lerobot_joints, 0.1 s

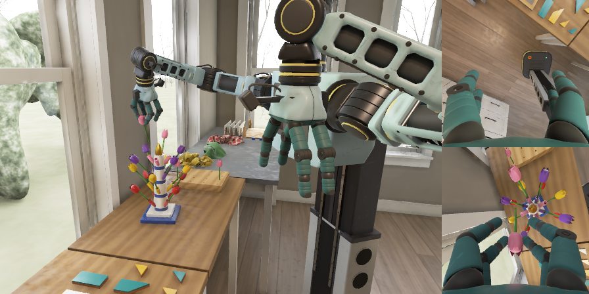R joints 101 64 -86 97 -103 115 77, 472 -413 418, -1 -37 -93, -65 71 -27, 40, tips 19 -28 131, 19 28 131, -19 19 131, -19 -18 132. L joints 127 91 -93 133 -67 115 -43, 297 331 447, 0 0 -100, 0 -100 0, 112, tips 19 66 131, 19 -66 131, -19 -66 131, -19 66 131. Torso joints 812. Base. Camera 537 721 604, -29 -92 -26, -96 30 1
{"right_j1.pos": 101.1, "right_j2.pos": 64.3, "right_j3.pos": -85.8, "right_j4.pos": 96.8, "right_j5.pos": -102.9, "right_j6.pos": 115.1, "right_j7.pos": 76.6, "right_grip.pos": 36, "right_thumb_x.pos": 18.6, "right_thumb_y.pos": -28.2, "right_thumb_z.pos": 131.2, "right_index_x.pos": 18.6, "right_index_y.pos": 28.2, "right_index_z.pos": 130.8, "right_middle_x.pos": -18.6, "right_middle_y.pos": 18.5, "right_middle_z.pos": 131.5, "right_ring_x.pos": -18.6, "right_ring_y.pos": -18.5, "right_ring_z.pos": 131.8, "left_j1.pos": 126.8, "left_j2.pos": 91.3, "left_j3.pos": -93.3, "left_j4.pos": 132.7, "left_j5.pos": -66.6, "left_j6.pos": 114.6, "left_j7.pos": -43.5, "left_grip.pos": 100, "left_thumb_x.pos": 18.6, "left_thumb_y.pos": 66.1, "left_thumb_z.pos": 131.0, "left_index_x.pos": 18.6, "left_index_y.pos": -66.1, "left_index_z.pos": 131.0, "left_middle_x.pos": -18.6, "left_middle_y.pos": -66.1, "left_middle_z.pos": 131.0, "left_ring_x.pos": -18.6, "left_ring_y.pos": 66.1, "left_ring_z.pos": 131.0, "t1.pos": 811.5, "forward.pos": 0.0, "left.pos": 0.0, "turn_left.pos": 0.0}

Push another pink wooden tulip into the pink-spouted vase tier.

{"right_j1.pos": 106.3, "right_j2.pos": 54.2, "right_j3.pos": -93.8, "right_j4.pos": 97.4, "right_j5.pos": -97.4, "right_j6.pos": 115.6, "right_j7.pos": 86.7, "right_grip.pos": 36, "right_thumb_x.pos": 18.2, "right_thumb_y.pos": -28.0, "right_thumb_z.pos": 130.6, "right_index_x.pos": 18.6, "right_index_y.pos": 28.5, "right_index_z.pos": 130.9, "right_middle_x.pos": -18.6, "right_middle_y.pos": 4.0, "right_middle_z.pos": 126.6, "right_ring_x.pos": -18.6, "right_ring_y.pos": -4.7, "right_ring_z.pos": 126.9, "left_j1.pos": 126.7, "left_j2.pos": 91.5, "left_j3.pos": -93.3, "left_j4.pos": 132.8, "left_j5.pos": -66.6, "left_j6.pos": 114.5, "left_j7.pos": -43.5, "left_grip.pos": 100, "left_thumb_x.pos": 18.6, "left_thumb_y.pos": 66.1, "left_thumb_z.pos": 131.0, "left_index_x.pos": 18.6, "left_index_y.pos": -66.1, "left_index_z.pos": 131.0, "left_middle_x.pos": -18.6, "left_middle_y.pos": -66.1, "left_middle_z.pos": 131.0, "left_ring_x.pos": -18.6, "left_ring_y.pos": 66.2, "left_ring_z.pos": 131.0, "t1.pos": 812.2, "forward.pos": -0.1, "left.pos": 0.0, "turn_left.pos": 0.0}
